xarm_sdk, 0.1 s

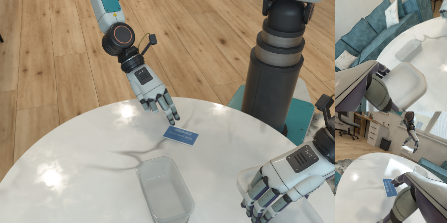R 351 -206 493, -19 22 -96, 54 84 9, 93, tips 15 -10 122, 24 104 119, 6 105 123, -9 31 78, -18 32 70. L 577 143 582, 0 0 -100, -67 74 0, 93, tips 15 9 122, 21 -100 120, 4 -97 123, -12 -96 119, -28 -93 102. Camera 996 154 1097, -68 -37 -64, -48 88 0
right.set_servo_cartesian([351.1, -206.2, 492.5, 174.7, -16.2, 149.0])
right.set_gripper_position(850)
right.move_thumb(15.2, -10.3, 122.0)
right.move_index(23.7, 103.7, 119.0)
right.move_middle(6.1, 105.2, 122.8)
right.move_ring(-8.8, 31.5, 78.4)
right.move_little(-18.5, 32.2, 70.3)
left.set_servo_cartesian([577.2, 142.5, 582.2, -179.9, 0.0, -138.0])
left.set_gripper_position(846)
left.move_thumb(14.6, 9.5, 121.6)
left.move_index(21.0, -99.7, 120.2)
left.move_middle(4.1, -96.6, 123.1)
left.move_ring(-12.3, -95.7, 119.3)
left.move_little(-28.1, -93.4, 102.2)

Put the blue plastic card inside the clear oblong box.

right.set_servo_cartesian([339.4, -209.9, 483.9, 178.2, -13.7, 156.0])
right.move_thumb(15.5, -10.8, 122.2)
right.move_index(23.9, 104.1, 119.1)
right.move_middle(5.9, 104.8, 122.5)
right.move_ring(-9.1, 31.6, 78.1)
right.move_little(-18.3, 32.4, 71.2)
left.set_servo_cartesian([577.2, 142.7, 582.1, -179.9, -0.1, -138.0])
left.set_gripper_position(709)
left.move_thumb(14.5, -28.5, 121.6)
left.move_index(21.0, -81.5, 123.2)
left.move_middle(4.8, -82.6, 123.1)
left.move_ring(-12.3, -88.4, 120.2)
